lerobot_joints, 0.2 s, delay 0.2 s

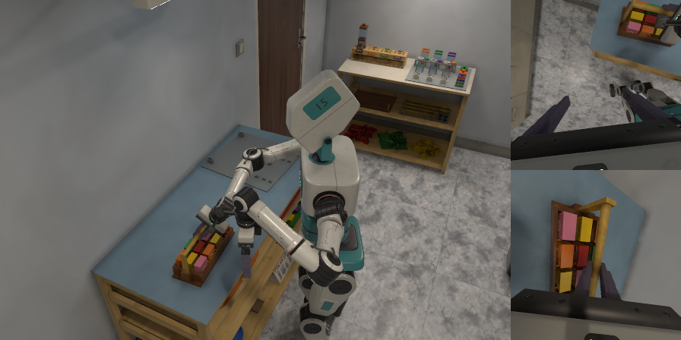R joints 82 -13 -90 64 -132 92 6, 572 84 146, 53 -19 -82, 77 -28 57, 18. L joints 156 75 -122 108 -64 115 -145, 330 400 377, 0 0 -100, 0 -100 0, 128. Torso joints 391. Base. Camera 230 1352 1481, 6 -79 -61, -100 -5 -2
{"right_j1.pos": 81.8, "right_j2.pos": -12.7, "right_j3.pos": -90.3, "right_j4.pos": 63.7, "right_j5.pos": -132.2, "right_j6.pos": 91.9, "right_j7.pos": 6.5, "right_grip.pos": 14, "left_j1.pos": 155.7, "left_j2.pos": 75.1, "left_j3.pos": -122.0, "left_j4.pos": 108.4, "left_j5.pos": -64.4, "left_j6.pos": 115.4, "left_j7.pos": -145.4, "left_grip.pos": 100, "t1.pos": 391.3, "forward.pos": 0.0, "left.pos": 0.0, "turn_left.pos": 0.0}

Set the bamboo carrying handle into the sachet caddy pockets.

{"right_j1.pos": 81.5, "right_j2.pos": -12.9, "right_j3.pos": -90.7, "right_j4.pos": 63.3, "right_j5.pos": -132.5, "right_j6.pos": 91.5, "right_j7.pos": 6.6, "right_grip.pos": 27, "left_j1.pos": 155.7, "left_j2.pos": 75.1, "left_j3.pos": -122.0, "left_j4.pos": 108.3, "left_j5.pos": -64.4, "left_j6.pos": 115.3, "left_j7.pos": -145.5, "left_grip.pos": 100, "t1.pos": 391.2, "forward.pos": 0.0, "left.pos": 0.0, "turn_left.pos": 0.0}
